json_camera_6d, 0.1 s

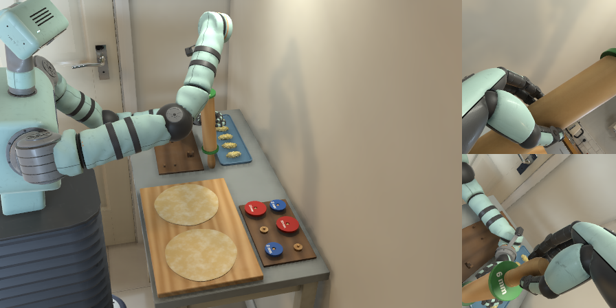R -79 -235 1467, 5 80 60, -35 -55 76, 19, tips 12 22 104, 18 53 105, 3 55 105. L -69 -101 1577, -11 32 -94, -99 -3 10, 39, tips 14 -13 105, 18 -64 105, 3 -64 106. Base. Camera 979, 3 -83 -56
{"right": {"position": [-0.079, -0.235, 1.467], "rotation": [-0.935, 0.245, -0.258, -0.353, -0.546, 0.760], "gripper": 0.019, "thumb": [0.012, 0.022, 0.104], "index": [0.018, 0.053, 0.105], "middle": [0.003, 0.055, 0.105]}, "left": {"position": [-0.069, -0.101, 1.577], "rotation": [-0.009, -0.947, -0.321, -0.994, -0.025, 0.103], "gripper": 0.039, "thumb": [0.014, -0.013, 0.105], "index": [0.018, -0.064, 0.105], "middle": [0.003, -0.064, 0.106]}, "base": [0.000, 0.000, 0.000]}

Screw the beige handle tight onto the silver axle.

{"right": {"position": [-0.079, -0.235, 1.468], "rotation": [-0.998, -0.002, 0.070, 0.057, -0.606, 0.793], "gripper": 0.005, "thumb": [0.015, 0.043, 0.097], "index": [0.017, 0.040, 0.100], "middle": [0.004, 0.047, 0.102]}, "left": {"position": [-0.069, -0.100, 1.579], "rotation": [-0.004, -0.946, -0.323, -0.995, -0.030, 0.099], "gripper": 0.024, "thumb": [0.015, -0.038, 0.098], "index": [0.017, -0.050, 0.102], "middle": [0.003, -0.055, 0.103]}, "base": [0.000, 0.000, 0.000]}
